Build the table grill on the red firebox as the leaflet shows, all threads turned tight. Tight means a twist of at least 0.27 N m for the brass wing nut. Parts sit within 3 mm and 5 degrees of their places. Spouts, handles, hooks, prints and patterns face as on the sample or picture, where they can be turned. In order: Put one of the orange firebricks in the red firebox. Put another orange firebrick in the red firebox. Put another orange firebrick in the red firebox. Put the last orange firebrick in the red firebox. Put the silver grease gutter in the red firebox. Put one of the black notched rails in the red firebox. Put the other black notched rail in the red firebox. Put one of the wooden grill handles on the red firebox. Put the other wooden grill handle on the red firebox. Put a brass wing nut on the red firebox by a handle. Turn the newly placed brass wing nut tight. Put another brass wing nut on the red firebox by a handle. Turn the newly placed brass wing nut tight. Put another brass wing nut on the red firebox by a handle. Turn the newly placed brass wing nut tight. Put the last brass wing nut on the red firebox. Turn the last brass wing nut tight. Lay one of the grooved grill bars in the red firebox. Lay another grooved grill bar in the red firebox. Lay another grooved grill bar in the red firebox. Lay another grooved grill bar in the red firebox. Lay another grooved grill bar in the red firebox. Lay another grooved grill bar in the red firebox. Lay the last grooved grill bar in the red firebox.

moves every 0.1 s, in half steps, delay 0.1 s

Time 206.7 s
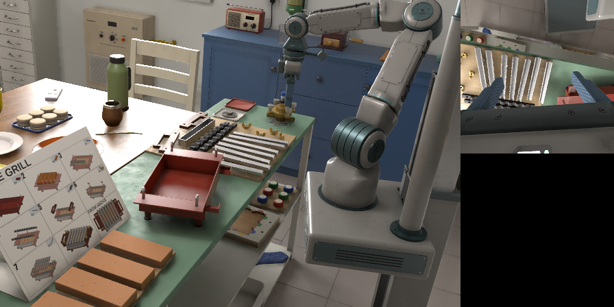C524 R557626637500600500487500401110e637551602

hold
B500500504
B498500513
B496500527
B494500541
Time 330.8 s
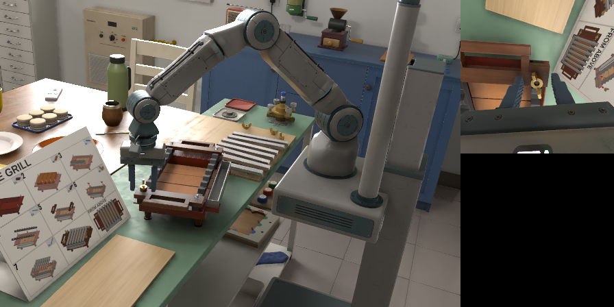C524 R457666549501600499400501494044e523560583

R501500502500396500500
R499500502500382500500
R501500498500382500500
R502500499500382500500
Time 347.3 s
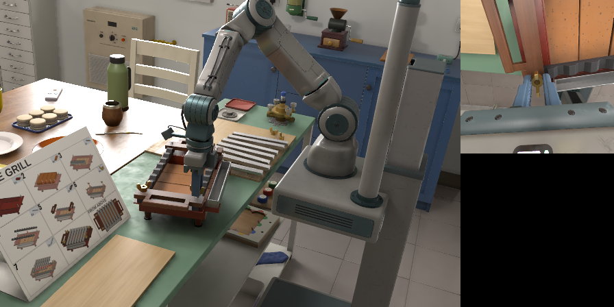C524 R493664544502600500522500597018e523559613

R500508500499546502500
R500504500499588502500
R500502500500612500500
R500502500500616500500
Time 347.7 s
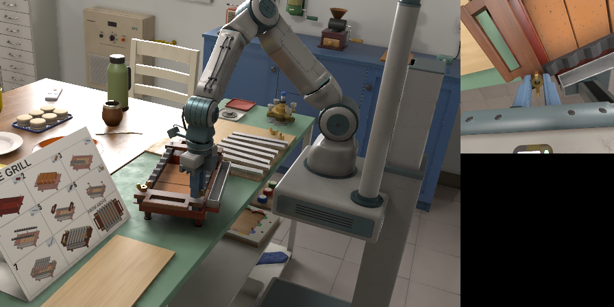C524 R493665544501600499566499575018e526555608

R500502500500616500500
R500502500500610500500
R500502500500572500500
R498502499500530500500
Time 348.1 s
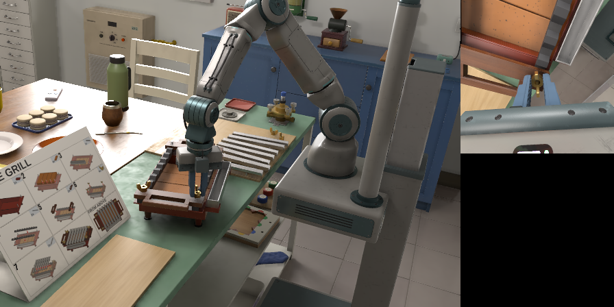C524 R493665544501600499599499515018e531550602

hold
hold
R498502499500500500526
hold
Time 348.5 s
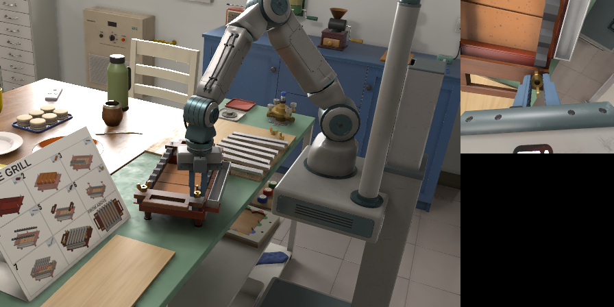C524 R493665544501600499599499512032e531550601

hold
hold
R499498496
R490488478500506500500
R476478462500516500500
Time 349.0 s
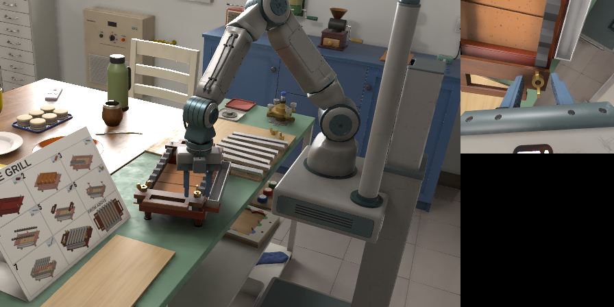C524 R493665543501600499599499512044e531551601

R461480468500520500500
R453492489500520500500
R455500518500520500500
R464500539500522500500
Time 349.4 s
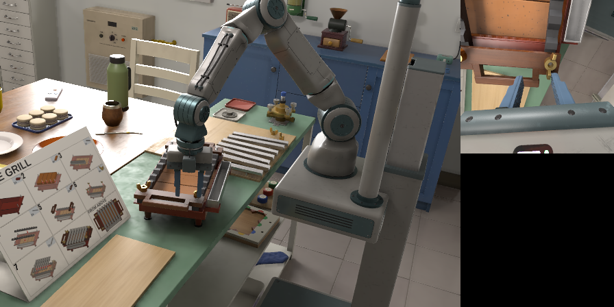C524 R485662539502600499600498498044e528553598

R483500558499522502500
R506500564501522502500
R531500551502520501500
R546500528500520500500
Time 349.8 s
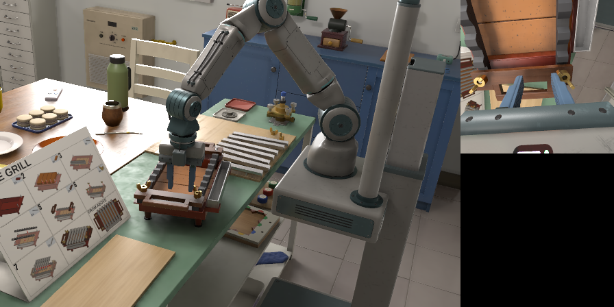C524 R483662549501600499598499483044e532550602

R549500497500520500500
R540500476501520498500
R517500455501520498500
R494502448501520498500e481516472
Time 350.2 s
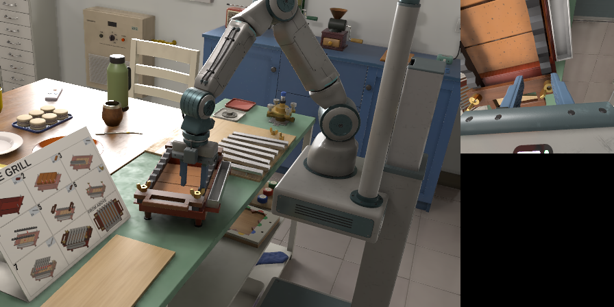C524 R491662548501600499595499469043e535547599

R471502456500520500500e473522478
R457500477500520500500
R456500508500522500500
R465500534499522502500
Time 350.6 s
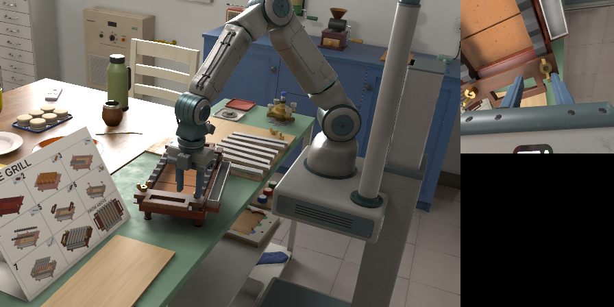C524 R486662541501600500590499456044e531551596

R485500552499520502500
R507500560500520500500
R535500552500520500500
R550500535500520500500
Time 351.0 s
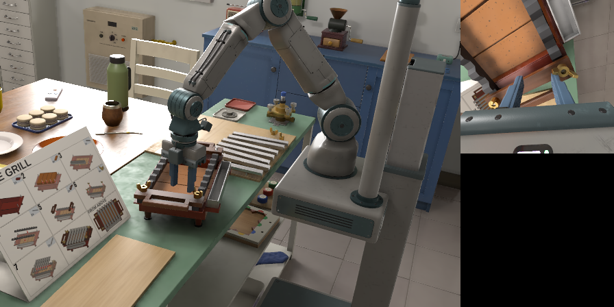C524 R484662551501600499582499442044e534548600

R555500505500520500500
R543500479500520500500
R520500458502520499500
R497500451501520498500
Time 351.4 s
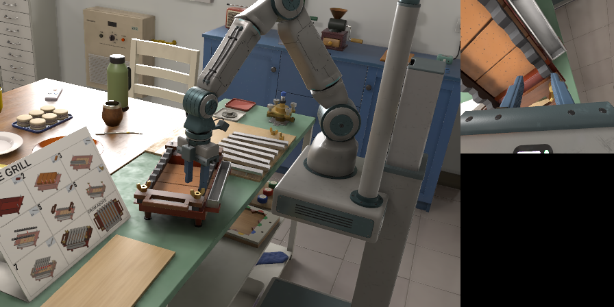C524 R493662550500600499571499430043e539545597

R470500458500520500500
R455500475500522500500
R452500501500522500500
R462502524500520500500
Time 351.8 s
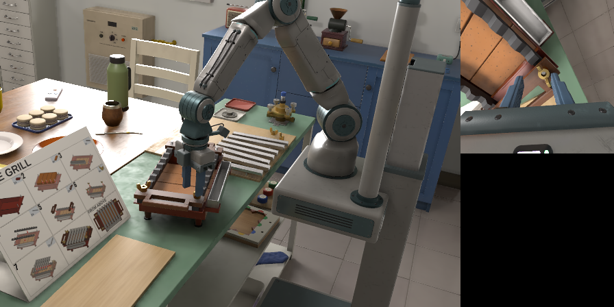C524 R487662544501600500562499421044e534548593

R485500546499520502500
R507500554499522502500
R534500547500522500500
R553500532500520500500
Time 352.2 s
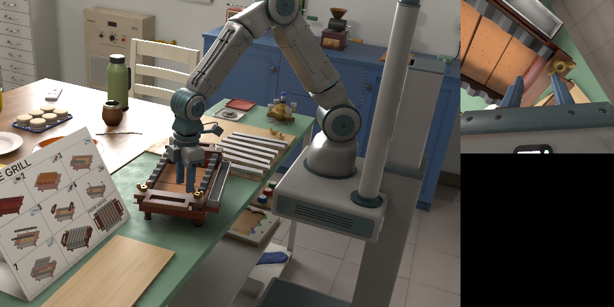C524 R485663552500600499549499413044e538546597

R558500507500520500500
R553500484500520500500
R528500462501520498500
R503500453501520498500
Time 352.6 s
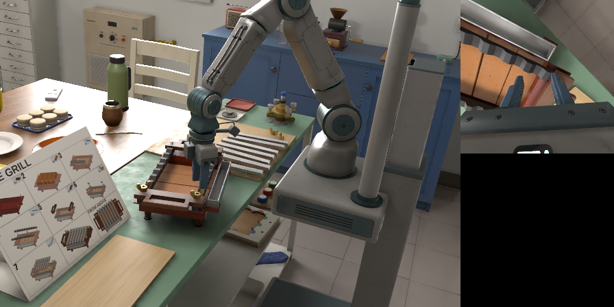C524 R496663553500600499536499407043e543542594

R477500458500520500500
R458500471500520500500
R449500498500520500500
R454502514500520500500
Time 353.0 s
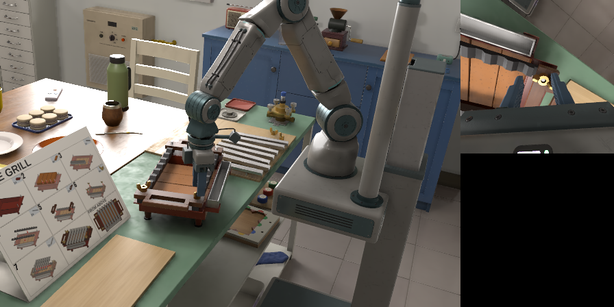C524 R491663546501600500522500403044e539546590

R495502503
R531506478499506502500
R539512474
R524516488500500500500
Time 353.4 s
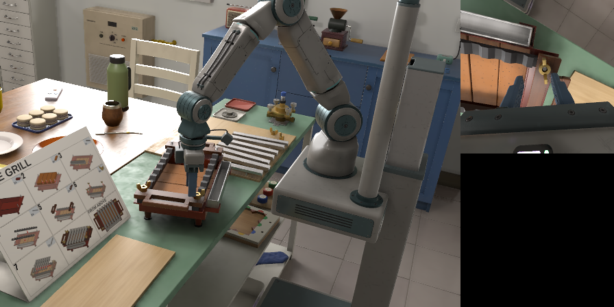C524 R492664544500600500515500401044e539545589

R506512500
R504506501
hold
hold
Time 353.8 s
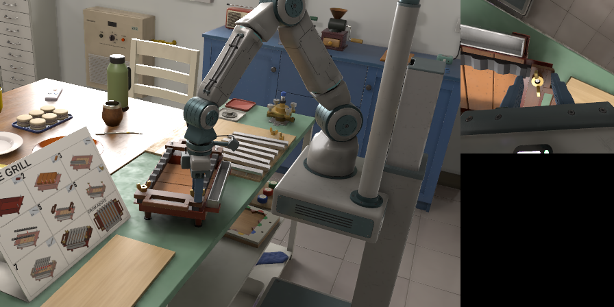C524 R493666544501600500515500401044e539546588

hold
R500500500500500500460
R500500500500500500460
R500500500500500500477
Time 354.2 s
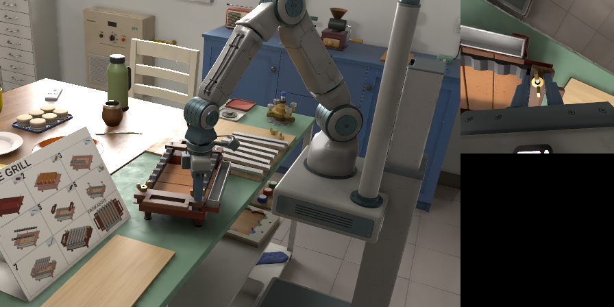C524 R493666544501600500515500401018e539546588

hold
R499500502500522500500
R499500502500562500500
R500500500500594500500
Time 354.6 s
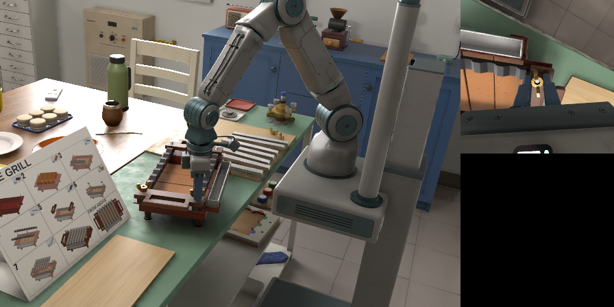C524 R493666544501600500497500400018e540545587

R500500500500608500500
R500500500500610500500
R500500500500610500500
R499500502500608500500
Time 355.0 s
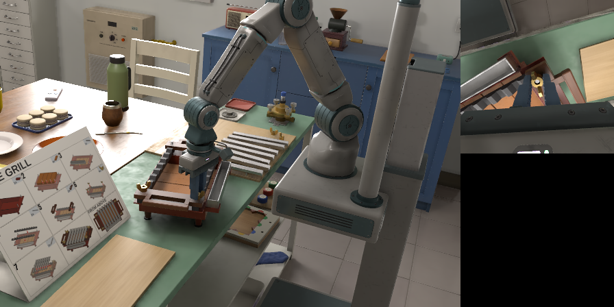C524 R493666544501600500429500429017e543545581

R500500500500608500500e512498479
R500500500500588500500
R500500500500548500500
R500500500500518500500
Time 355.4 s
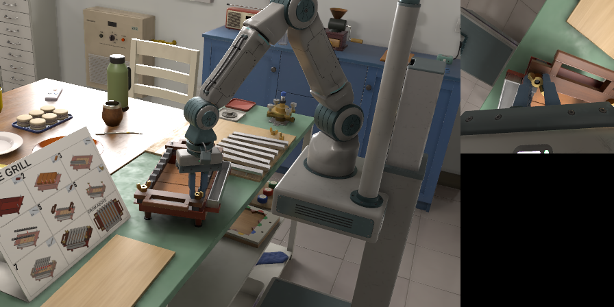C524 R493666544501600500403501476017e545544578

hold
hold
R500500500500506500519
hold
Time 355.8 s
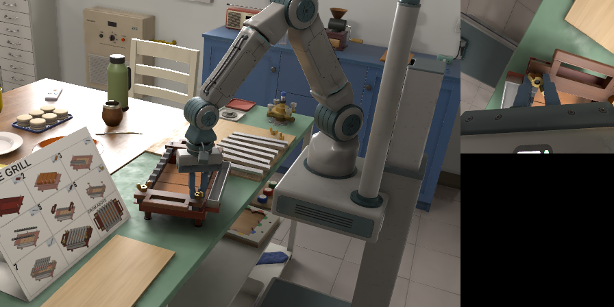C524 R493666544501600500403501478022e545544578

hold
hold
R500496500
R500476500
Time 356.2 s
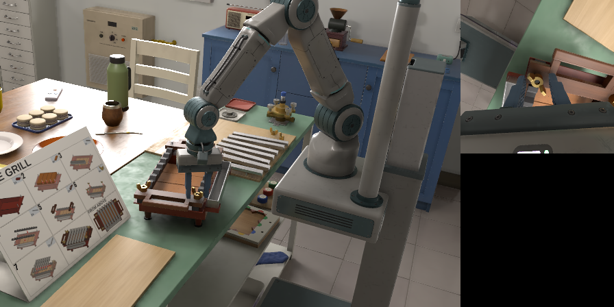C524 R493666544501600500402501480036e545544578

R501452504
R508432521
R519428543
R532444570
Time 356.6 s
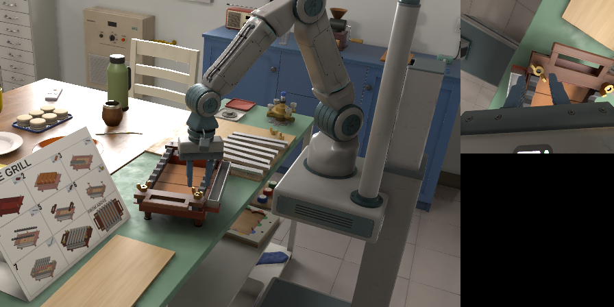C524 R495652549500600499402500480036e553539583

R540464591
R544478600500498500500
R545484603
R547490603
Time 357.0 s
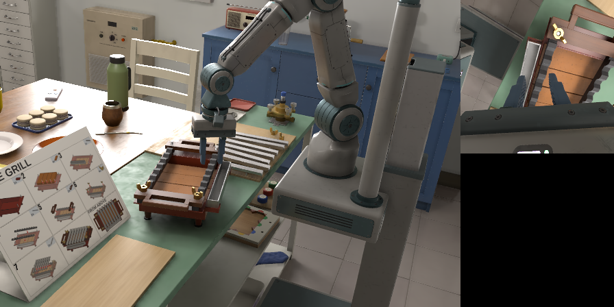C524 R503648567500600499402500479036e566533593

R545494603
R545494603
R545496603
R547498605
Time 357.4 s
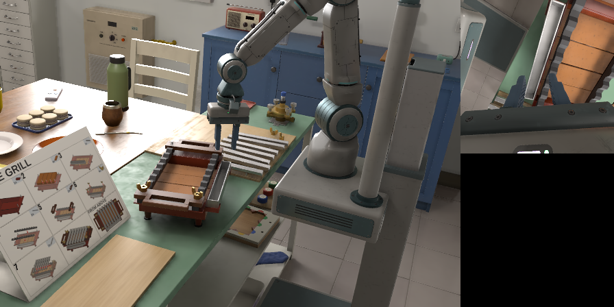C524 R512647588500600499402500479036e578530599

R545502605
R545502603
R545504603
R547504603
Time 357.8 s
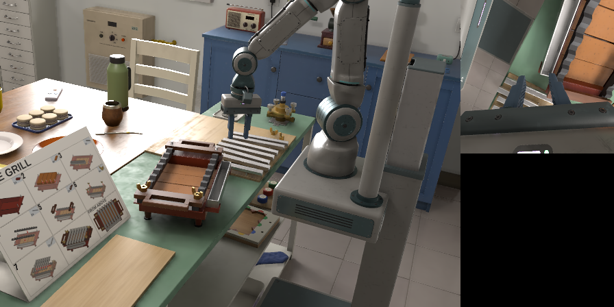C524 R521647609500600499402500479036e586529603

R545506603
R545508605502498501500
R545508605
R545510605
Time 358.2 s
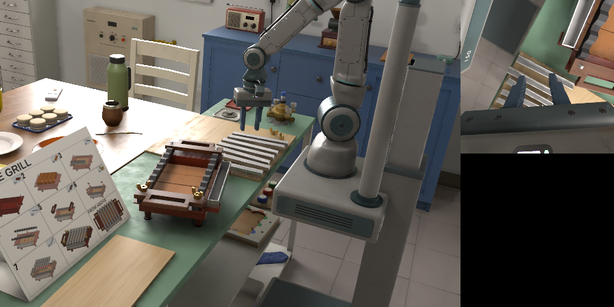C524 R532649632499600499402499478036e590529605

R545512605
R543514604
R545514605
R545516603
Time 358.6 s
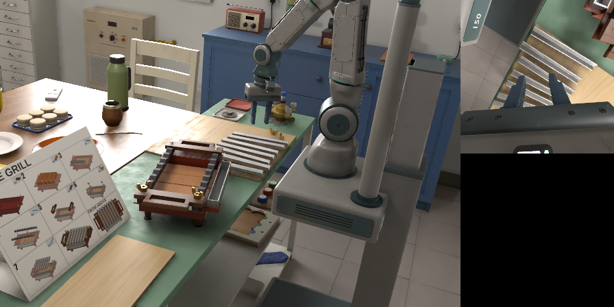C524 R541652653499600499402499478036e585529608

R545518603
R543520602
R543522604
R543526602
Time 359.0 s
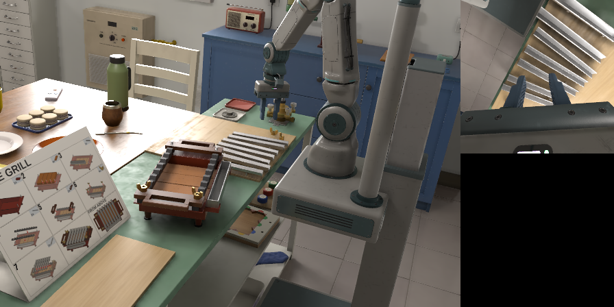C524 R549655671499600499402499478036e574532616

R543528602
R544532600
R543536598
R541542595
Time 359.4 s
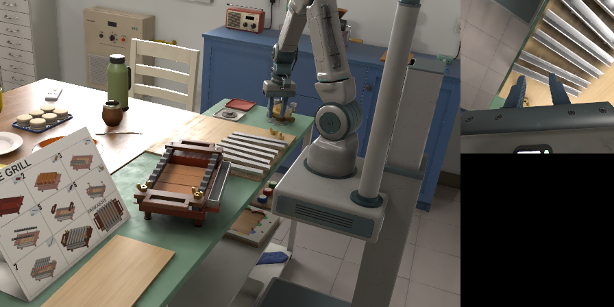C524 R558662691499600499402499478036e564538632

R540548591500498500500
R536558583
R532566570
R520564547
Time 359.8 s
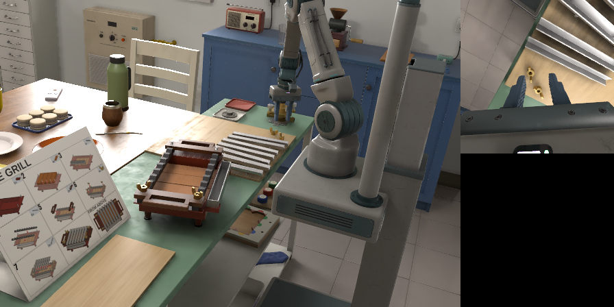C524 R566673708500600499403499477036e561548651

R511554526
R504532509
hold
hold
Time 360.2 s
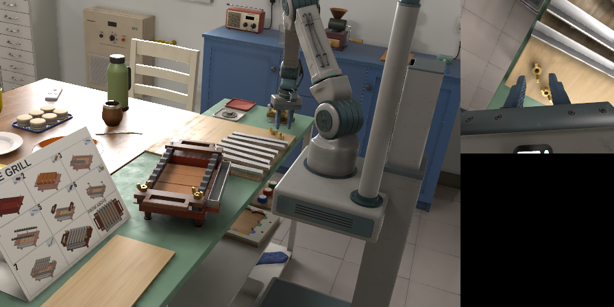C524 R567681711500600499403499477036e561553657

hold
hold
R500512500500500500495
R500526500
R500540500
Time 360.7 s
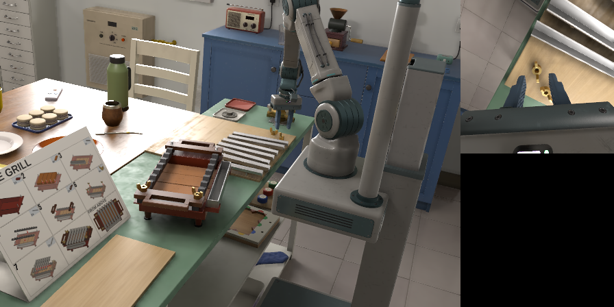C524 R567682711500600499403499477031e561554659

R500544500
R501540498
R500530500
R500516500
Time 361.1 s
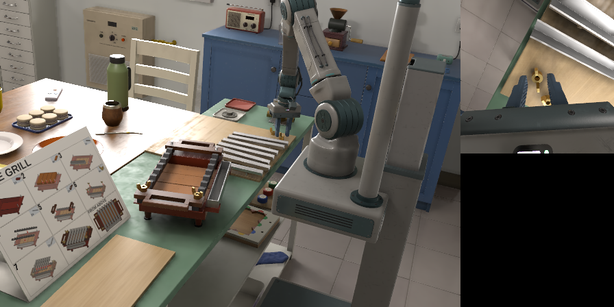C524 R567690711500600499403499477031e560558663

R500506500
hold
hold
hold
R500500500501500498469
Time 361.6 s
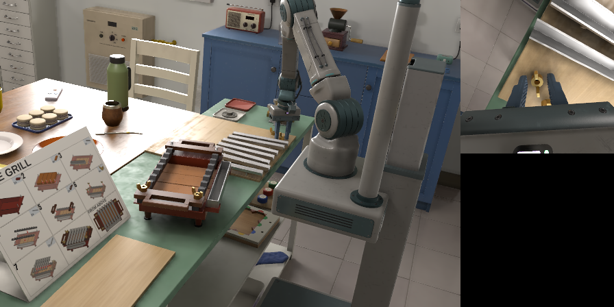C524 R567692711500600499403499477031e560559664

hold
hold
hold
R500496500
R498474499500496500500
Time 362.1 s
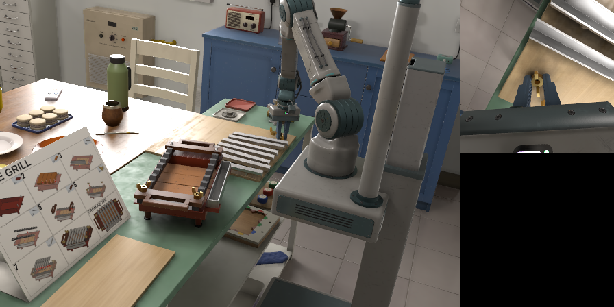C524 R567692711500600500403500477018e560559664

R497450497500492500500
R487434488502480501500
R475432478500468500500
R465440471500460500500
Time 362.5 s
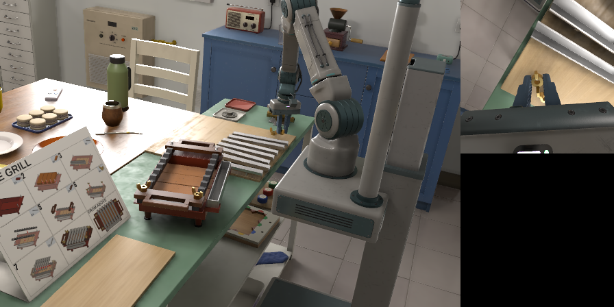C524 R565680709500600500406500465018e561551655

R462450466500460500500
R460462466500460500500e499472454
R460466466498458499500
R458472465498458499500
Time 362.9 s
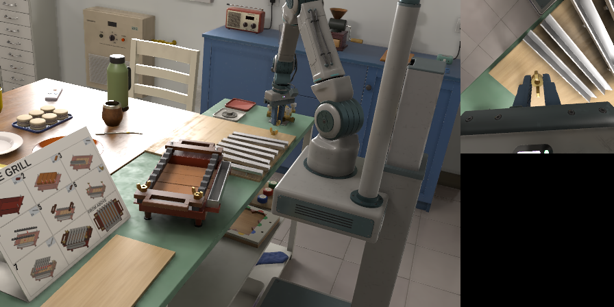C524 R557671702500600500420500440018e561545646

R458474465500460500500
R459478463500460500500
R458478465500460500500
R458480465499460502500
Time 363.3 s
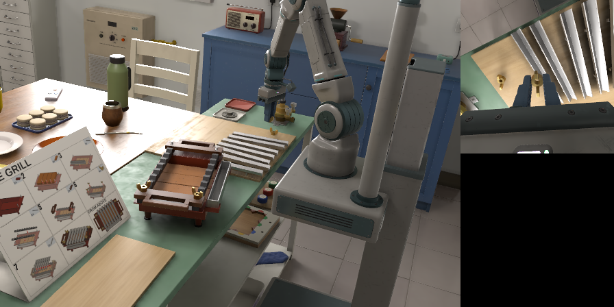C524 R549667696500600500438500422018e562541639

R459482463499460502500
R459484463498460499500
R458484465498460499500
R458484467500460500500
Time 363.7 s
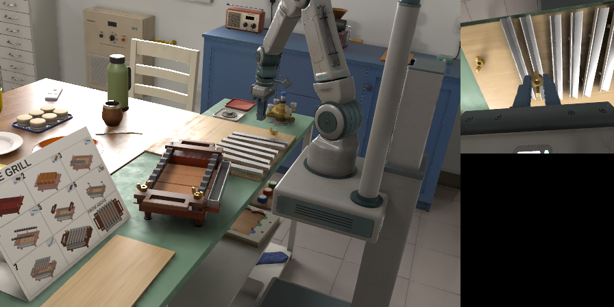C524 R541663688500600499462499407018e563539634

R458486465500460500500
R459488463500460500500
R457488462500458500500
R459488463500458500500
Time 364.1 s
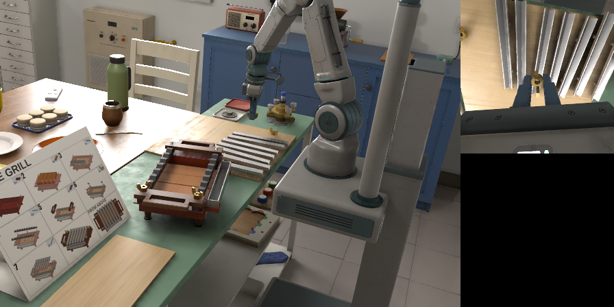C524 R532661681500600499490499401018e563537630

R459488463500460500500
R458490465499460502500
R459490467499462502500
R475494480500476500500
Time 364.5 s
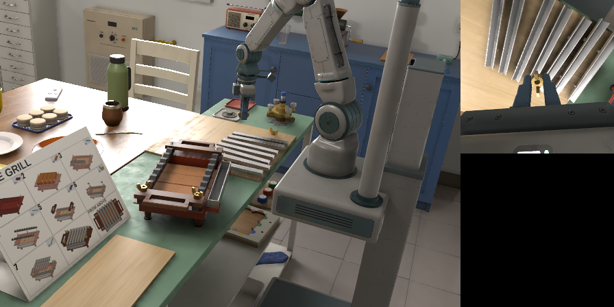C524 R524659674500600499519499402018e563537627

R490498491500490500500
R500500500
hold
hold
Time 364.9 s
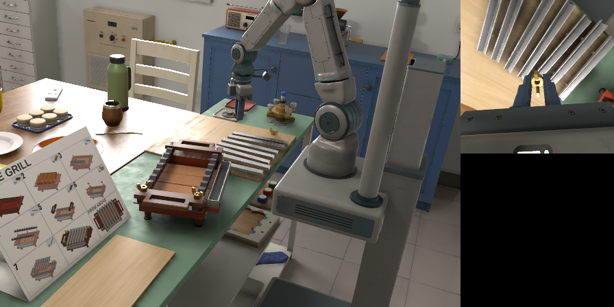C524 R521658672500600499526499404018e563537626

R484498485500484500500
R467494472500468500500
R457492462500460500500
R456492464500460500500
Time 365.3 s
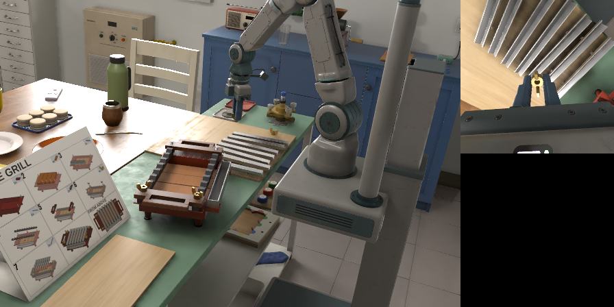C524 R517657669500600499539499408018e562536625

R458492465500460500500
R459494463500460500500
R459494463500460500500
R459494463500460500500
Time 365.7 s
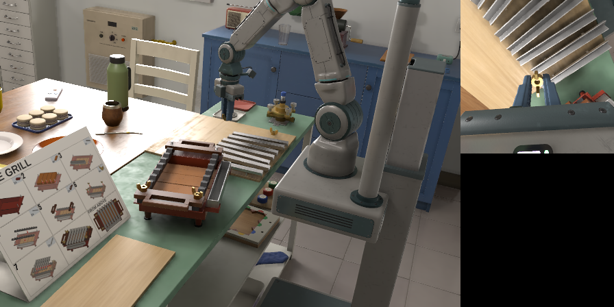C524 R509656661500600499564499423018e560537624

R458494465500460500500
R456496464500458500500
R456498464499458502500
R459498463499460502500
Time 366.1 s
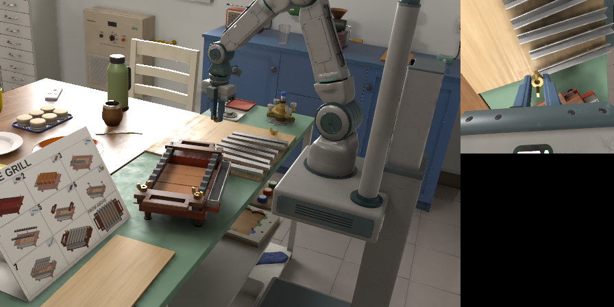C524 R500655654500600500583499444018e558538623

R458496465500460500500
R459496463500460500500
R458500465500460500500
R458500465500460500500
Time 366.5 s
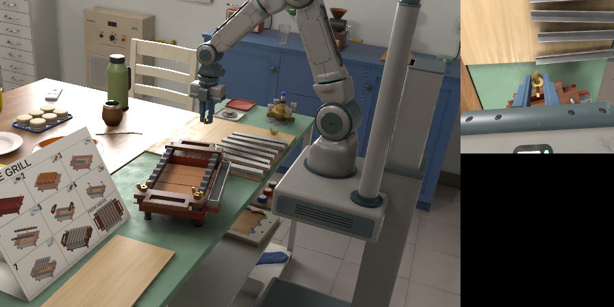C524 R491655647500600499595500470018e554539623

R458500465500460500500
R457500462500460500500
R459502463499460502500
R458502465499460502500
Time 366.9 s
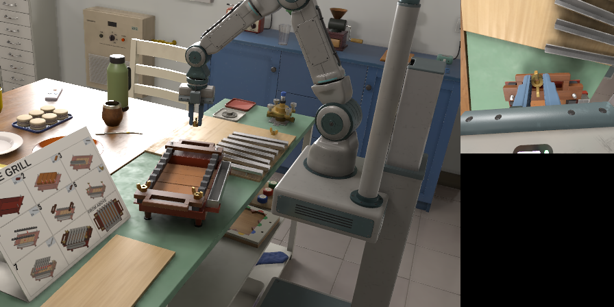C524 R483655639501600500600499498018e549541623

R458504465500460500500
R458506465500460500500
R459508463500460500500
R460510466500460500500
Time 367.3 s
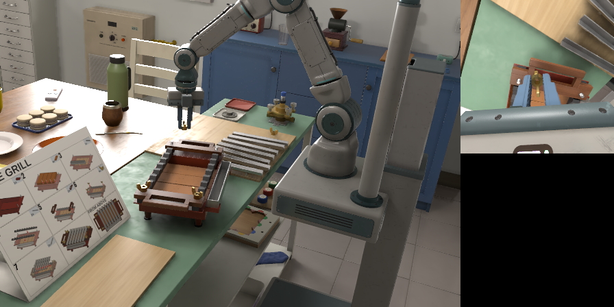C524 R474656632500600499597500526018e544545624

R465520469500464500500
R471528477499472502500e470520497
R485520487499484502500
hold
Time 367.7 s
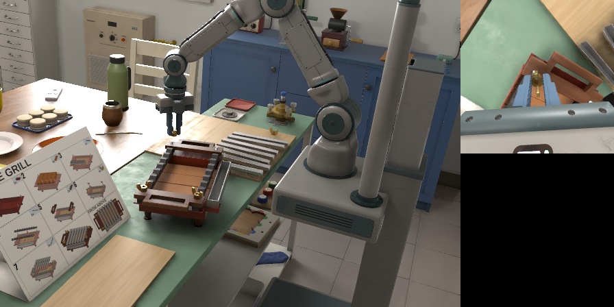C524 R468660627500600499588500547018e538548624

R500500500
R500500500
hold
hold
